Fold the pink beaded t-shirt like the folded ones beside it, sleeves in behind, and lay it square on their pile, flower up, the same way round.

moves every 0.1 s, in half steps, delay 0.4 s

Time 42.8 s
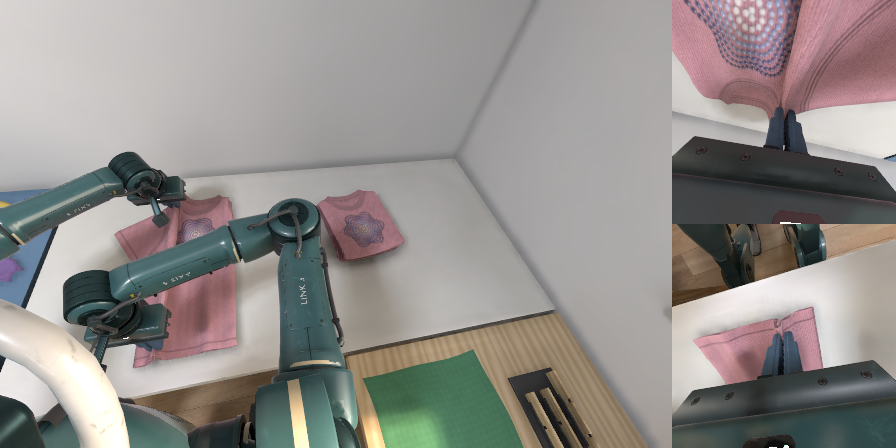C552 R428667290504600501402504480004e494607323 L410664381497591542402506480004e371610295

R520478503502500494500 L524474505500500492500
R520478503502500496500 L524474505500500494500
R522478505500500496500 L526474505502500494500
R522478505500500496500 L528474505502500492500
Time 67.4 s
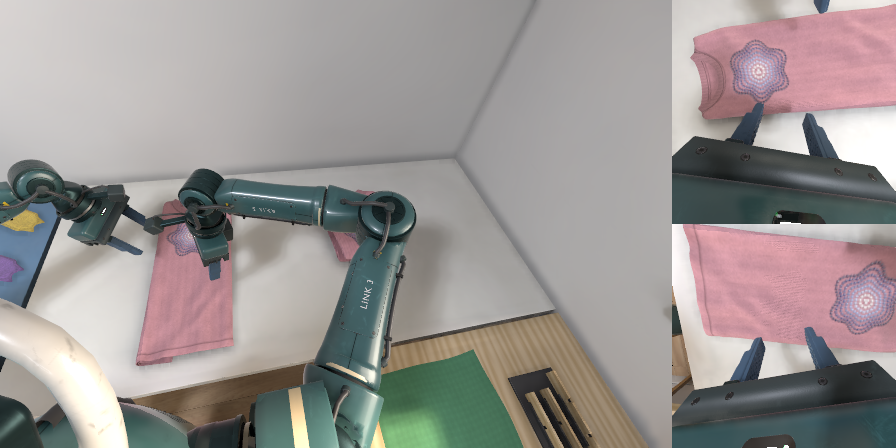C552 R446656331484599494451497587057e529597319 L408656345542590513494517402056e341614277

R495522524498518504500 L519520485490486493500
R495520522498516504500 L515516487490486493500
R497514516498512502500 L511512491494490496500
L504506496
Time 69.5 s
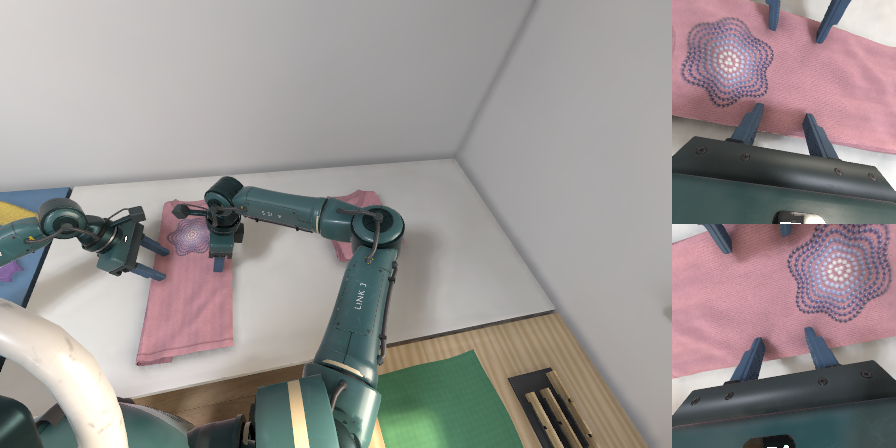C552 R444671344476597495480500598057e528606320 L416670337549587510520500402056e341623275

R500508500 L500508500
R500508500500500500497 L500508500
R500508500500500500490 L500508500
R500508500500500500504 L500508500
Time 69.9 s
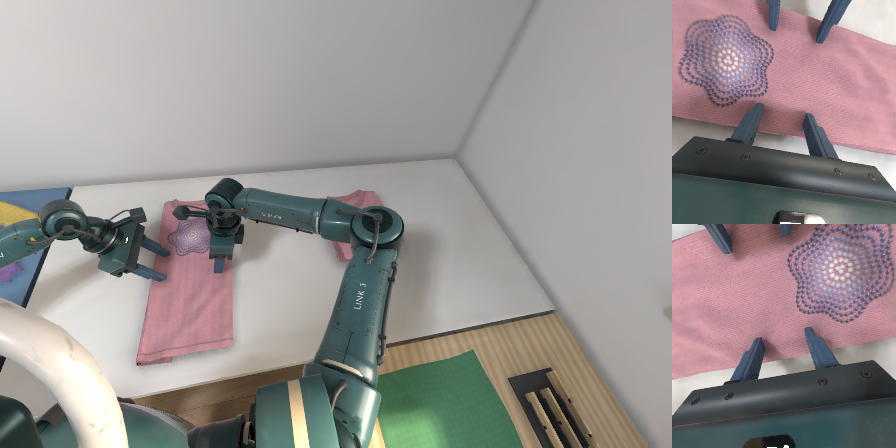C552 R444672344476597495480500598057e528606320 L416671337549587510520500402056e341623275

R500508500500500500509
hold
L500508500
hold
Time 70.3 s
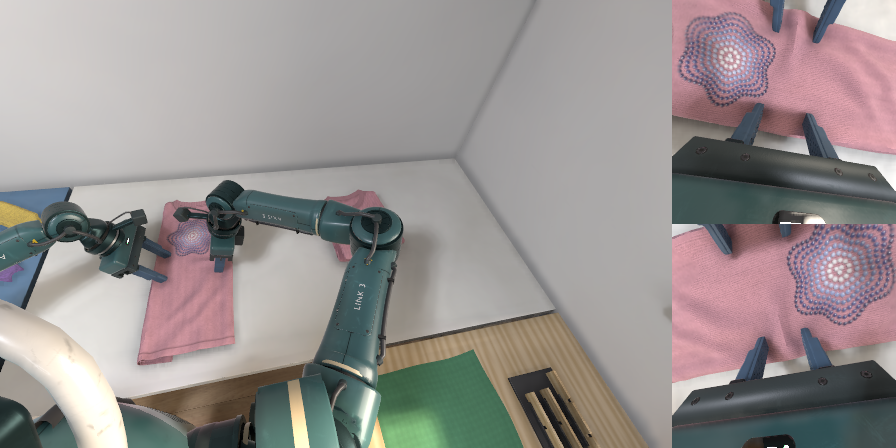C552 R444673343476597495480500598047e528607320 L416672337549587510520500402056e341624275

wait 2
R502508500498500498490 L500508500498500500490
R502508500498500498490 L500508500498500500490
R500508500500500500490 L500508500500500500490
R500508500500500500490 L500508498500500500490
R502508498498500500490 L500508498498500500490
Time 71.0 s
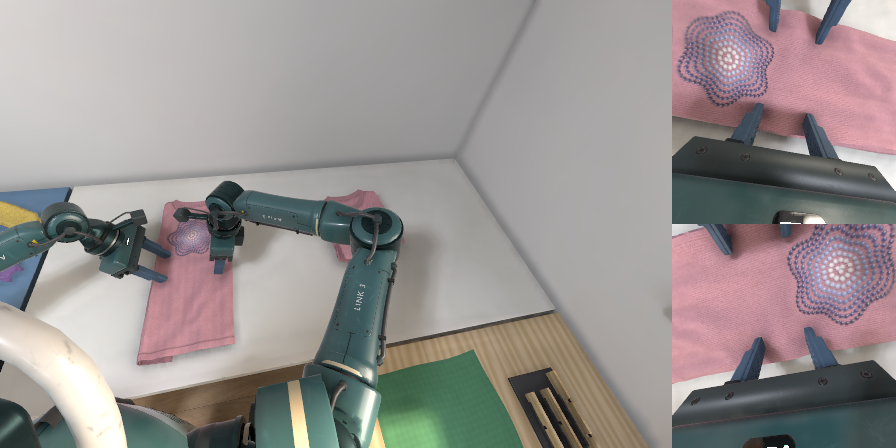C552 R444673343476597496480499598056e528607320 L416672337549586510520500402056e341624275

R502508498498500500490 L500508500498500502490
R502510500498500498490 L500510500500500502490
R500510500498500498490 L498508500500500500490
R500508500500500500490 L498508500498500500490
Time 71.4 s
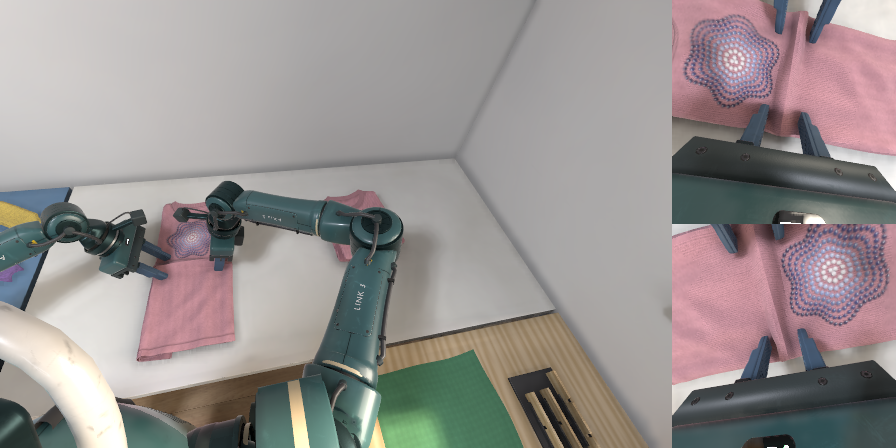C552 R444673344476597496480499598036e528607320 L416672337550586510520501402038e341624274

R502508498500500500491 L500510500498500502490
R502508498498500498493 L500508500498500502491
R502510500498500498495 L498508498500500500495
L498508500500500500495
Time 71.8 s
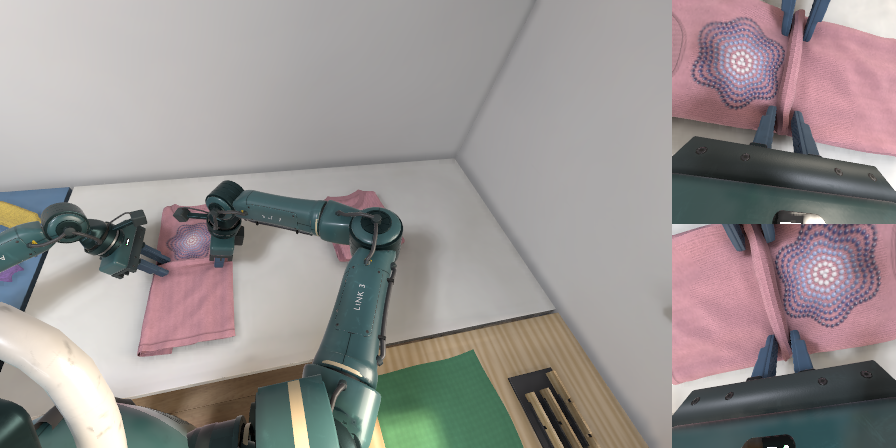C552 R444673344476597496480499598020e528607320 L416672337549586511520501402023e340624274

R502508500
L498510500
hold
hold
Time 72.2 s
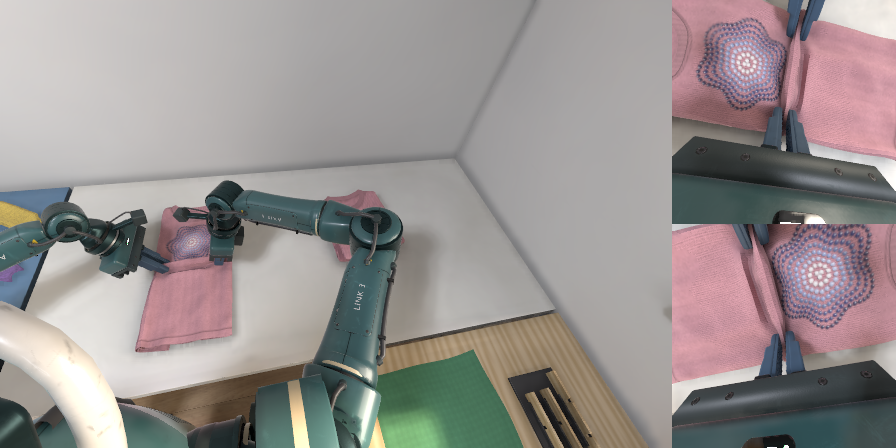C552 R444673344476597496480499598007e528607320 L416672337550586510520500402007e341624274

hold
L498508500
R502510500
hold
L498510500
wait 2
R502502500 L498502502500500504500
R502494502502500498500 L498496504
R500488506504500500500 L498488504502498504500
R500482506504500500500 L498482506504498502500
R500480508504500500500 L498480508506500502500
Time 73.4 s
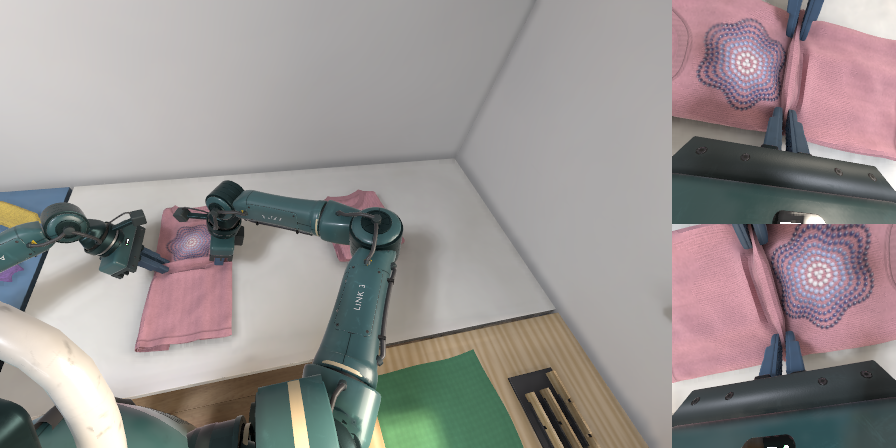C552 R444673344476597496480499598007e528607320 L416672337550586510520500402007e340624274

R498480508506500500500 L498480508
R497480510506500500500 L497480510504500500500
R499478512506500502500 L497478512506500500500
R497478514506500502500 L497478514508500502500
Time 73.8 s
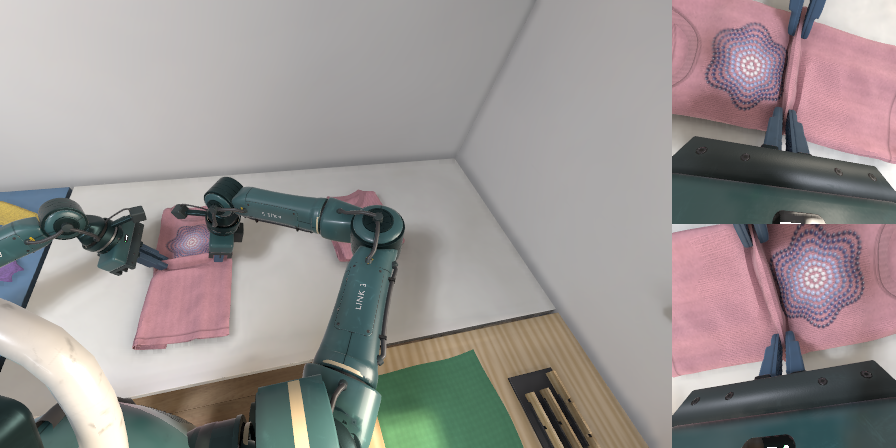C552 R444670345476597498480497598007e528606320 L416669339548587513521503402007e341623275

R497478514506500500500 L497478514508500502500
R497478518506500500500 L495478518506500500500
R497476520506500502500 L495476520506500500500
R497476520508500502500 L495476520508500502500
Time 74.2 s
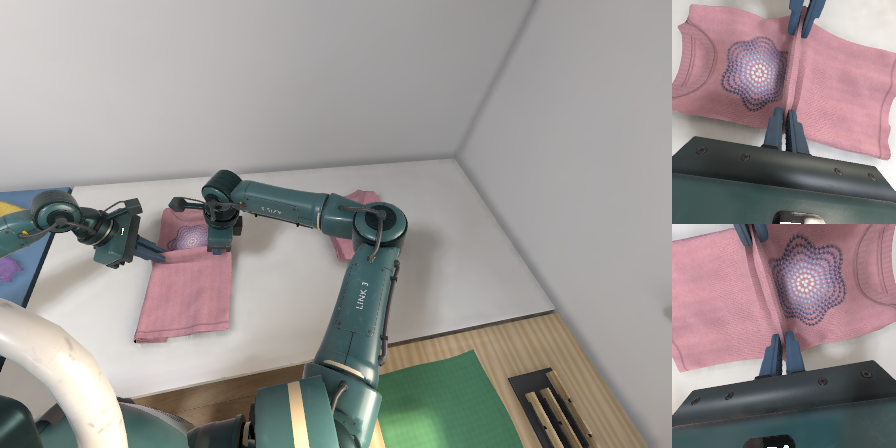C552 R444666347475597502480493598007e528603320 L415664341547587516520507402007e340620275

R497476520508500500500 L495476520508500502500
R495476522508500500500 L495476522508500502500
R495476522508500502500 L495476522508500502500
R497474522508500502500 L495474522508500500500
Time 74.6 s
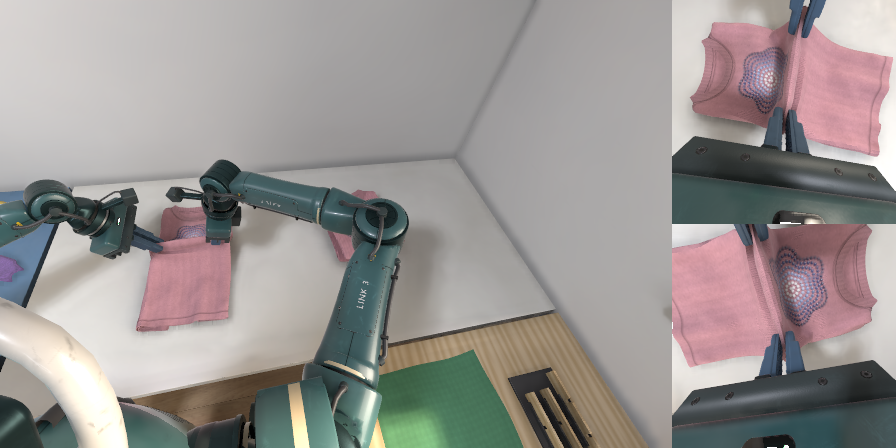C552 R443660351474596507480488597007e528601320 L414659345546586520520512403007e341618276

R497472522508500500500 L497472522508500500500
R495472520508500500500 L495472522508500502500
R495472522508500502500 L495472522508500502500
R495472524508500502500 L495472522508500502500
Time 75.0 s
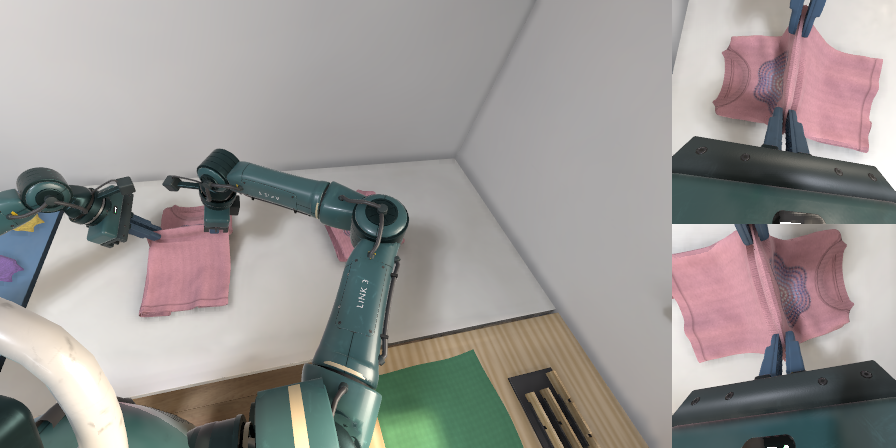C552 R442655356473595512480482596007e527599320 L413654349545586525520518404007e342616277

R495472524508500502500 L495472524508500502500
R497470524510500503500 L495472524508500502500
R497470524510500501500 L495472524508500502500
R495470522508500500500 L495470524510500501500
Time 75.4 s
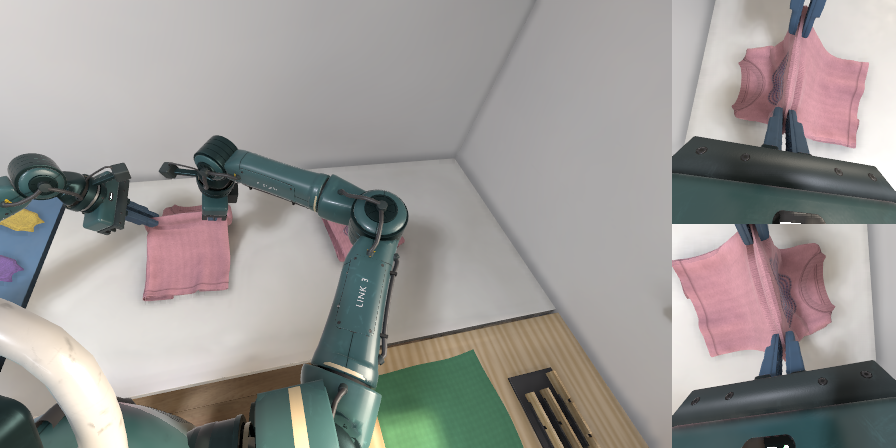C552 R441649360472594517480477595007e526597320 L412648354544585530520523405007e343613279

R495472522508500502500 L495470522510500501500
R495470522508500502500 L495470520508500502500
R497470520508500502500 L497470520508500502500
R497470518510500503500 L495470518508500502500
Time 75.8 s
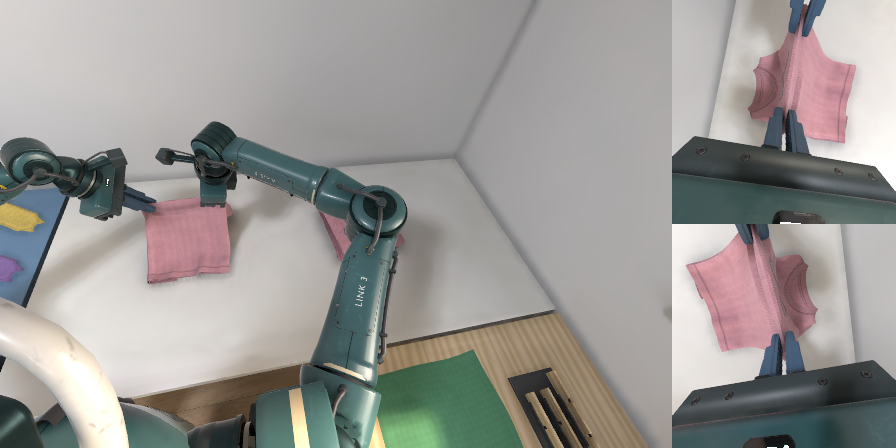C552 R440642366471593524480470593007e525594320 L411641359543583535519530406007e345610280

R497470516510500503500 L497470516508500502500
R497470514508500500500e496480496 L497470514508500500500
R497468512508500500500 L497470512508500500500
R498468508508500502500 L497470510508500502500
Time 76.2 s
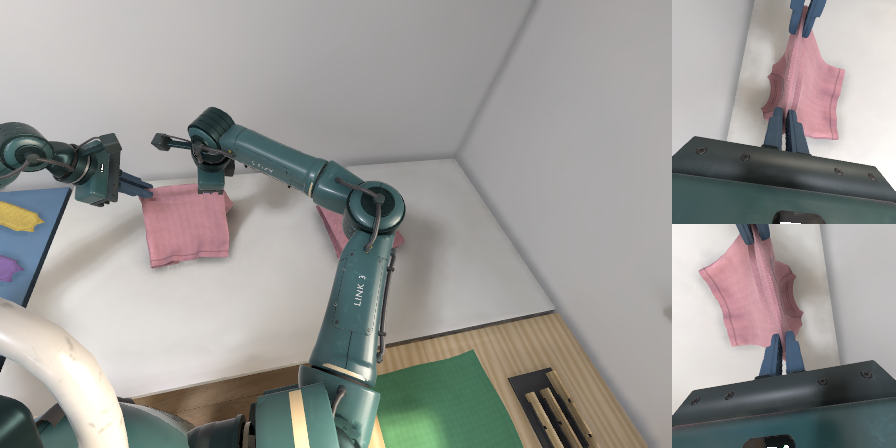C552 R439636370469591529481464591007e524592320 L410634364542581540519536409007e346608282

R500470508508500502500 L498468508508498502500
R500472508508500500500 L498468508508498500500
R498470506508500500500 L498470508508500500500
R498470506506500502500 L498472506508500502500
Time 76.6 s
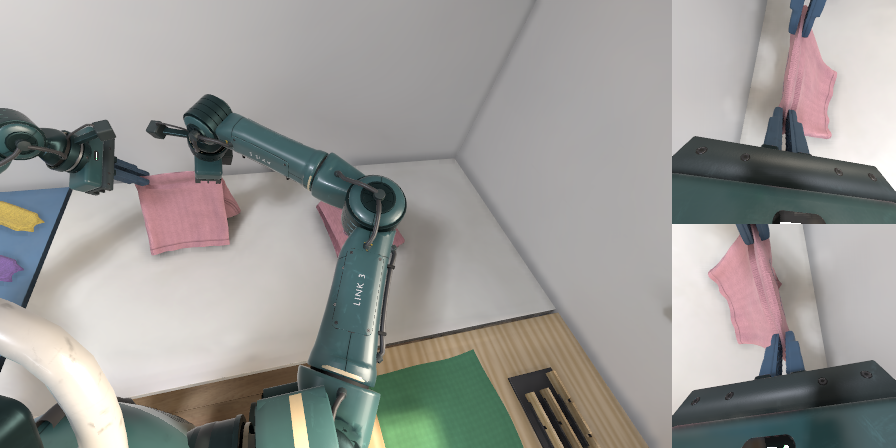C552 R438629373468588535481458589007e523589319 L409628367541579545518541411007e347605282

R500470506506500502500 L500470506508500502500
R500472506508502500500 L500470506506500502500
R500472504508502500500 L498472506506500500500
R500472504506500502500 L498474504506500500500
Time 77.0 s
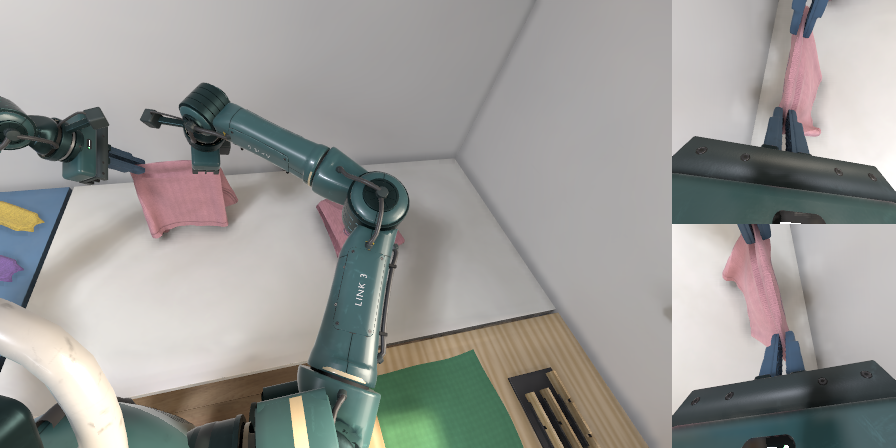C552 R438622375467586540482453586007e523586318 L409621369540577550518546413006e347602282

R500474504506500502500 L500474502506500502500
R500476504506500500500 L500474502506500502500
R500476502506500500500 L500476502506500500500
R500478502 L500478502506500500500
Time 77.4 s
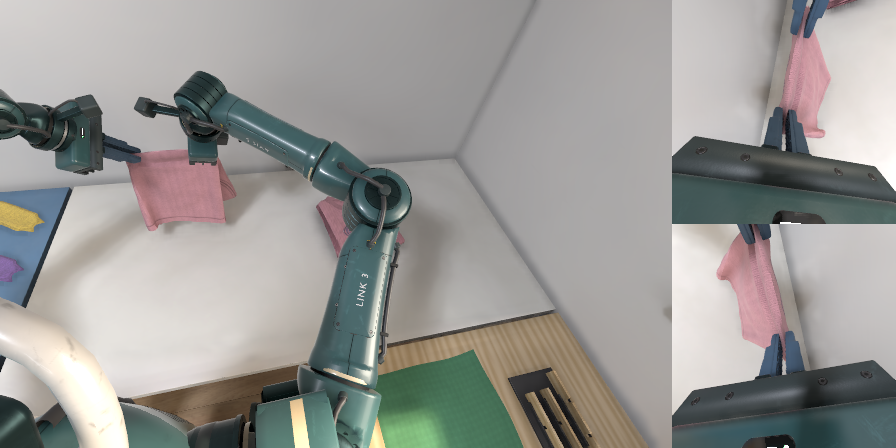C552 R438616376467583544483449584007e523584318 L409615370539575553518551416006e348600282

R500480502504500502500 L500480502
R500480500504500502500 L500482502504500502500
R500482500504500500500 L500484500504500502500
R500490500 L500490498
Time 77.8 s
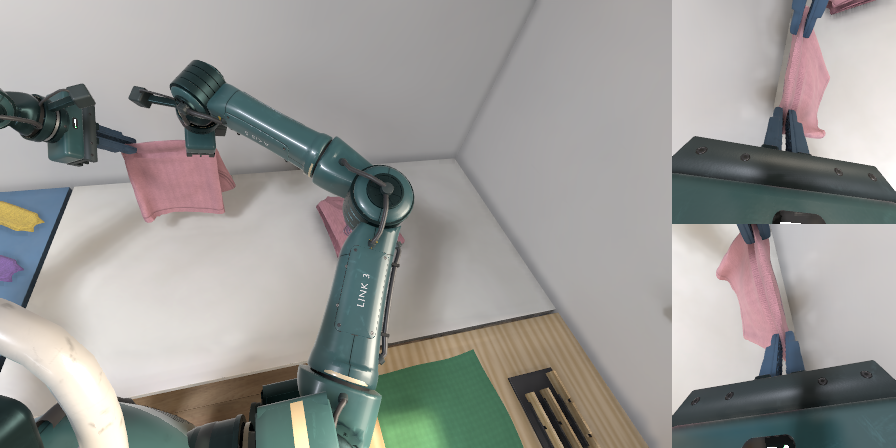C552 R438610376466581547483445582007e523582317 L409609370539573556517554418006e348598282

hold
hold
hold
hold
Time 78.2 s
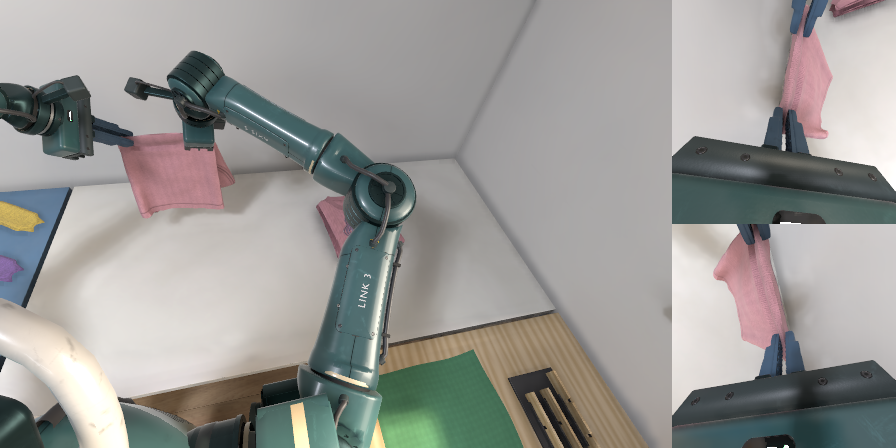C552 R438607377465580549483443581007e523580316 L409606370538572558517557419006e348596282

hold
hold
hold
hold
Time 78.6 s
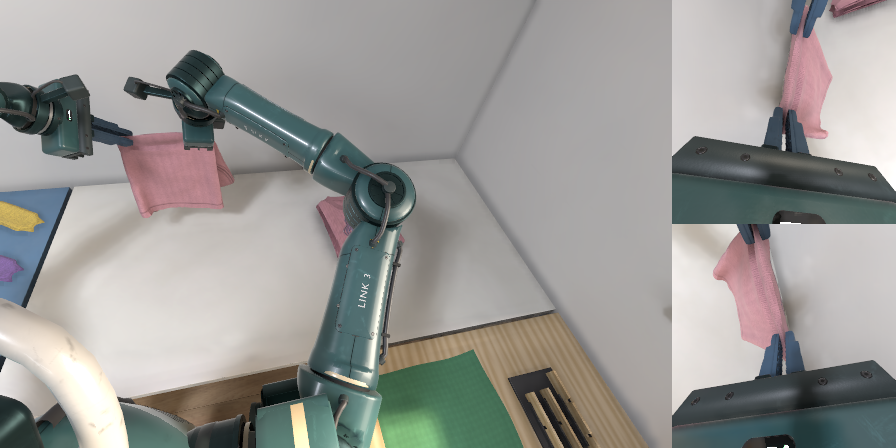C552 R438606377466580549483443581007e523580316 L409605370538572558517557419006e348596282

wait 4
B500500498
B501500497
B502499495
B503499494
B503499492
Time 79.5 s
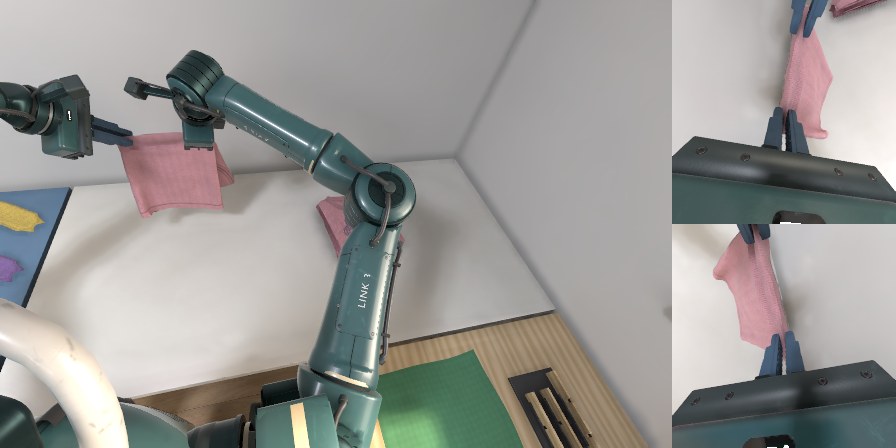C552 R438607377466580549483443581007e523580316 L409605370538572558517557419006e348596282

B504499491
B504498490
B505498489
B505498487
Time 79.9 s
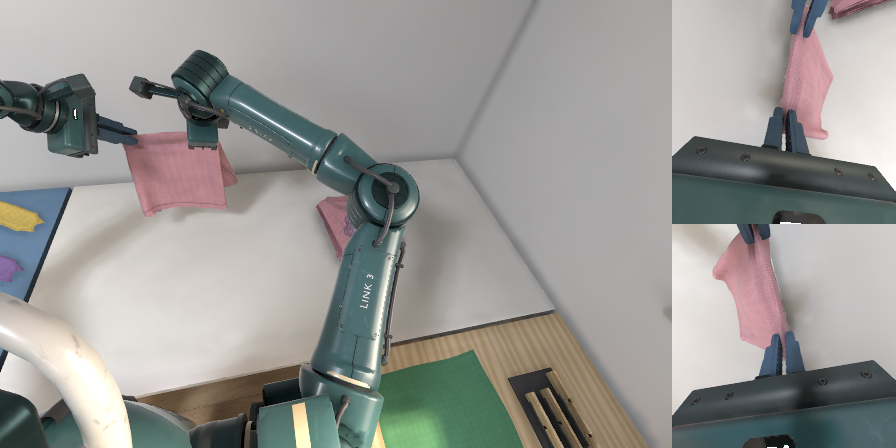C552 R440607377466580550484443581007e524580316 L411605371538572558516557419006e349596284

B505498486
B506498485
B506498485
B507498484
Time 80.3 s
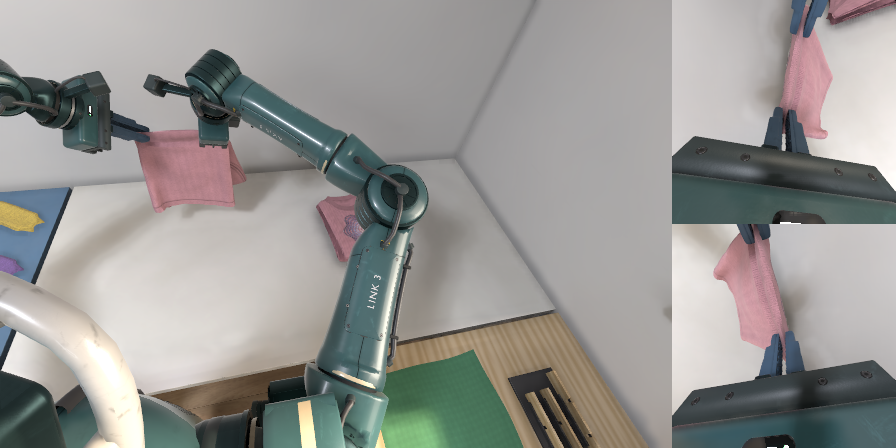C552 R445607380468580551487443581007e527580316 L416605375540572557513557419006e351596290

B507498484
B507497483
B507497483
B507497483
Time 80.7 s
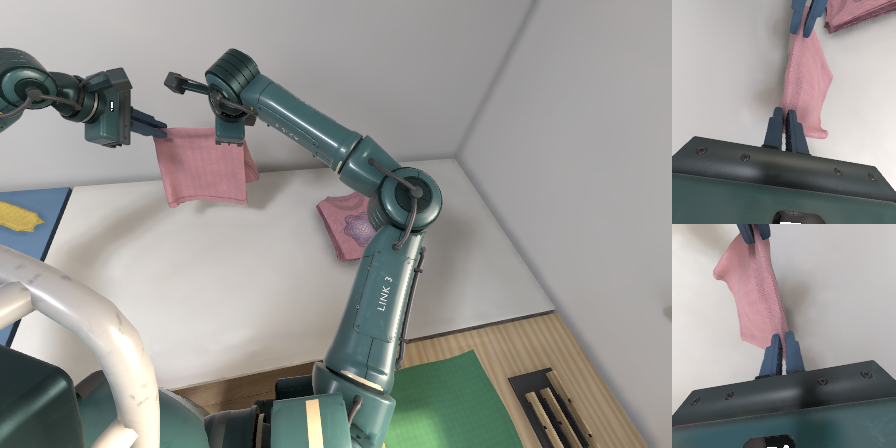C552 R453607383470580552490443582007e532580315 L423605379543572555509557418006e355596297

B507498483
B507498483
B507497483
B506497483
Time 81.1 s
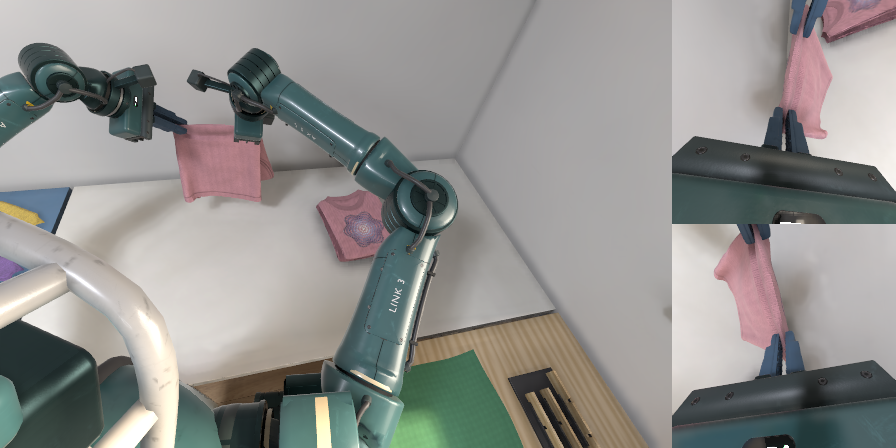C552 R462607386473580554495443582007e537580314 L432605384546572552505557418006e360596305

B506498484
B506498485
B506498486
B506498486
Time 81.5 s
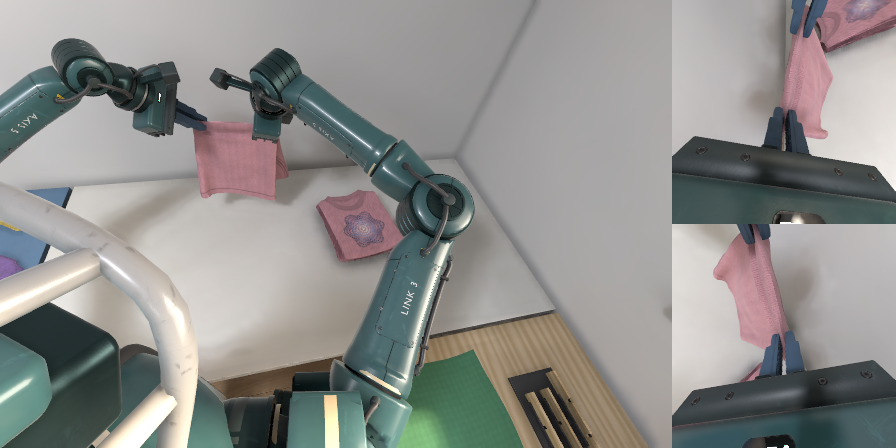C552 R471607388476580555499443582007e543580313 L441605388548572550501557418006e365596313

B505498487
B505498488
B504499490
B504499491
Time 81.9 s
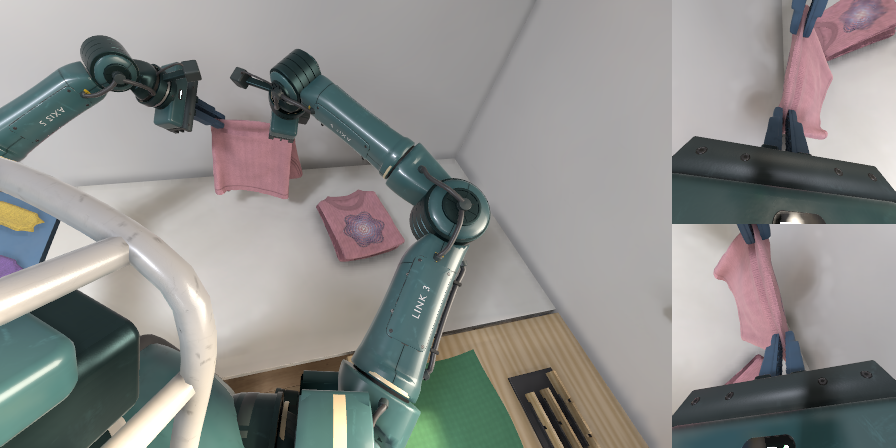C552 R479607390478580556503443582007e547580311 L449605391551572548497557418006e369596320

B503499493
B502499494
B502499495
B501499497
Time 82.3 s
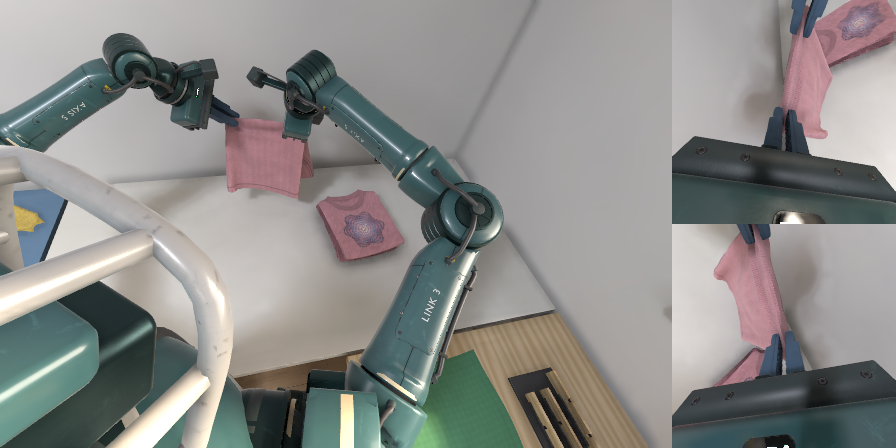C552 R485606391480580557506443582007e551580310 L455605393552572546494557418006e373596325

hold
hold
hold
hold
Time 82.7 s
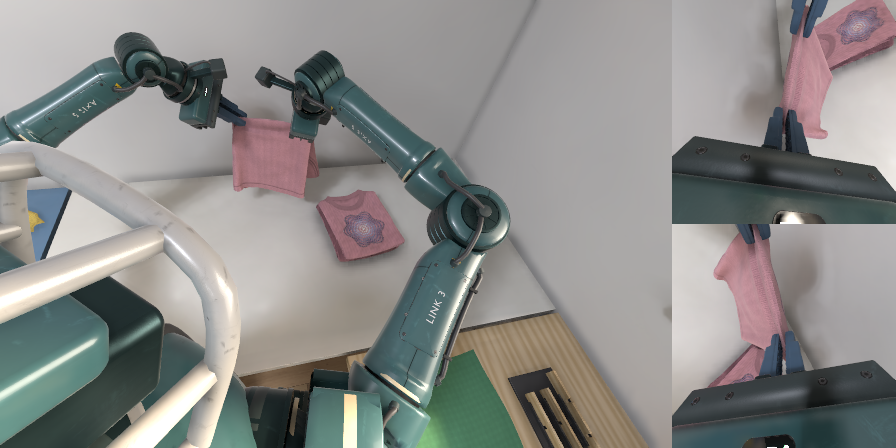C552 R489606392482580557508443582007e553580309 L459605394553572545492557418006e376596328

hold
hold
hold
hold
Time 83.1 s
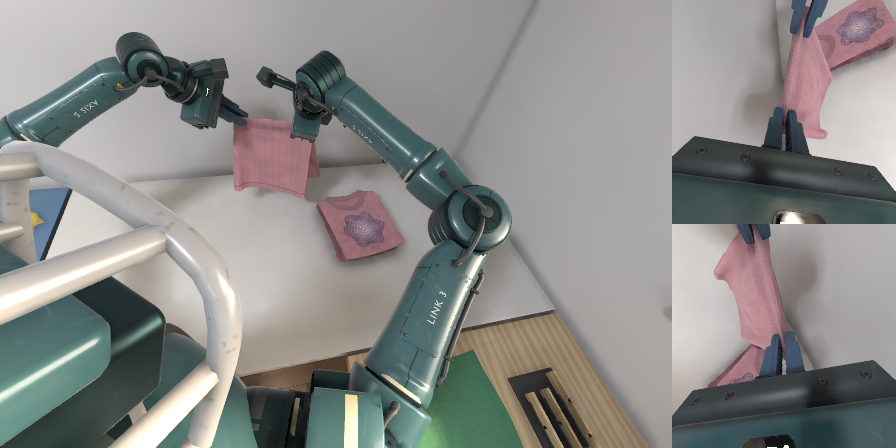C552 R489607392482580557508443582007e553580309 L460605394553572545492557418006e376596328

hold
hold
hold
hold
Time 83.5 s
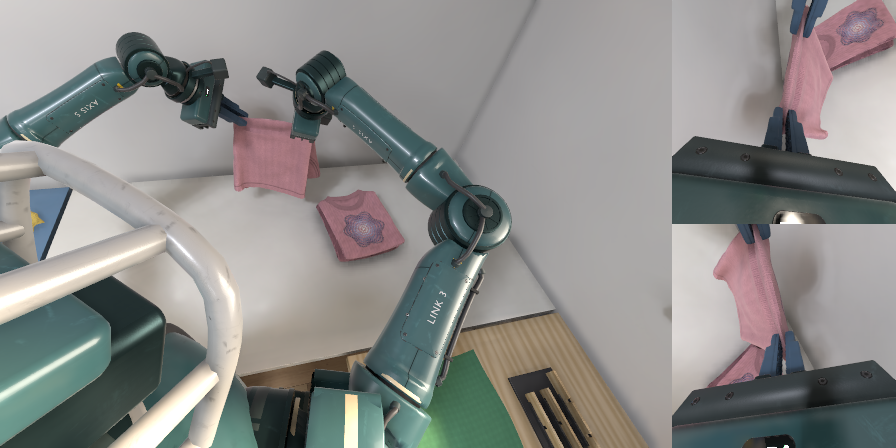C552 R489607392482580557508443582007e553580309 L460605394553572545492557418006e376596328

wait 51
R506500502502500500500 L506500502502500498500
R512500507504498500500 L512500503
R518500509504496500500 L516500503504498498500
R519498511504494500500 L518498505504494500500
R523498513504494500500 L522500507504494500500
R527500515504492500500 L526498507504492500500
R527500517504492500500 L528500507504492500500
R531498518504492502500 L530498508506492500500
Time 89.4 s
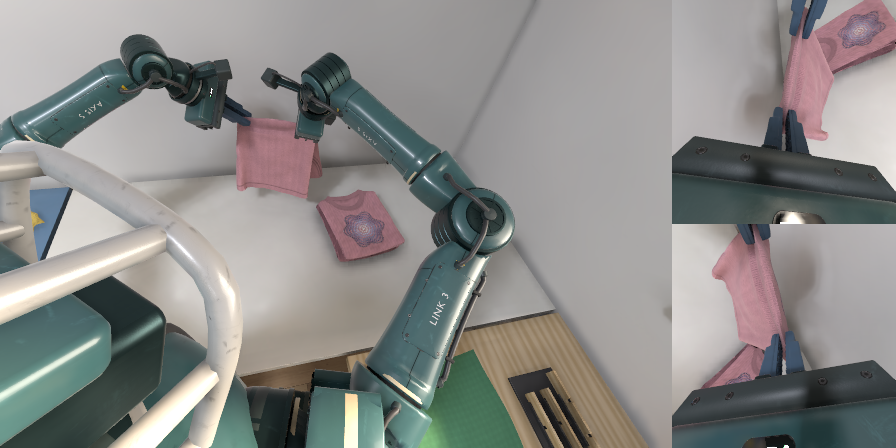C552 R492607393481579558506442581007e554581308 L462605395554570546494558419006e377596328

R533498518506490500500 L532500508506490500500
R535500520506490500500 L536500510504490500500
R535502520506490500500 L536500510506490500500
R537500520506490500500 L538500510506488500500
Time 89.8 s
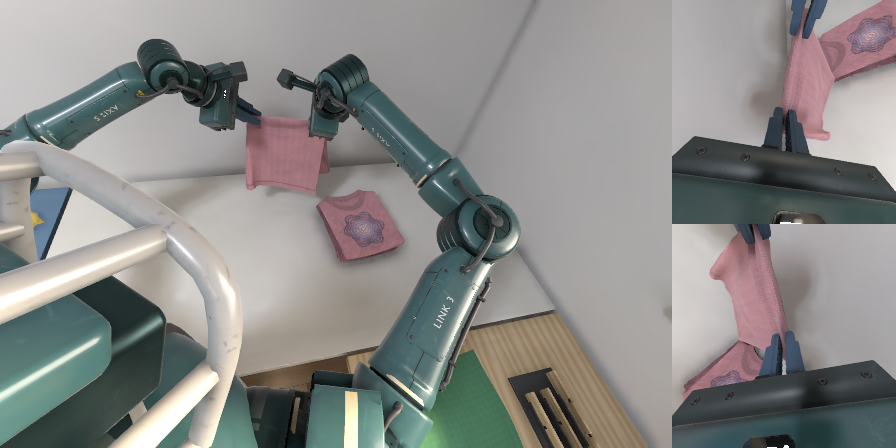C552 R497606396477577559502439580007e557583308 L468605396551569551498560420006e381594330

R537500522506490500500 L538500510506488500500
R539502522506488502500 L538502510506488500500
R539502522508488500500 L538504510506488500500
R537502522508490500500 L540502510506490500500
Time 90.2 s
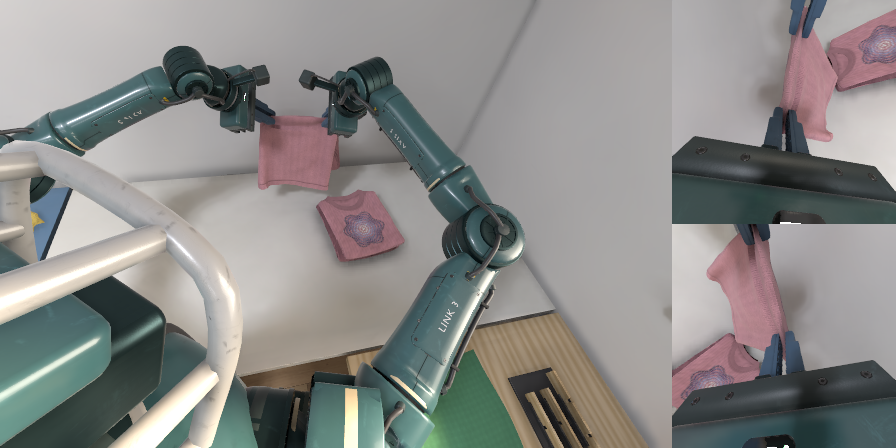C552 R505606400472575560496436577007e560587307 L475605398547567557504563423006e388593331

R537502522506490502500 L540502510506490500500
R537504522506490502500 L538504510506488500500
R535504520506490500500 L538504510506488502500
R533504520506490500500 L536504510506490502500
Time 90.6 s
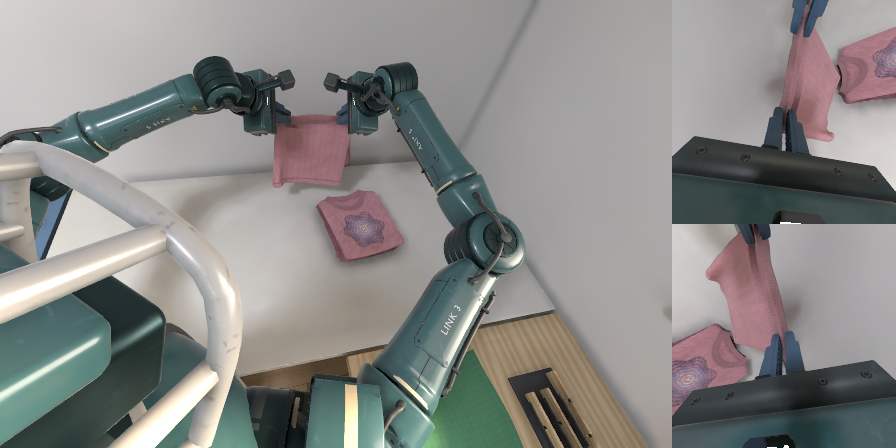C552 R513607405467572561489433573007e562590306 L484606401541565564511566426006e398591332

R531504520506490500500 L534504508506490500500
R529504518506490502500 L532506508506490500500
R527506515506492502500 L530504508506492502500
R525504515504492500500 L528504507504492502500
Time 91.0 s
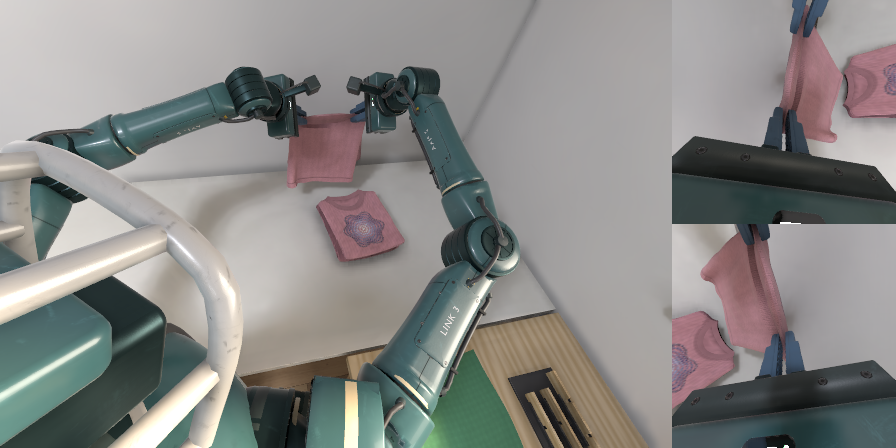C552 R521608410461569561484430570007e562593307 L492606403535562570516570430006e408590331

R521502513504492500500 L526504505504494500500
R519502511504494500500 L522504505504494500500
R516504509502496500500 L518502505502494500500
R512502509502496500500 L514502503502496500500
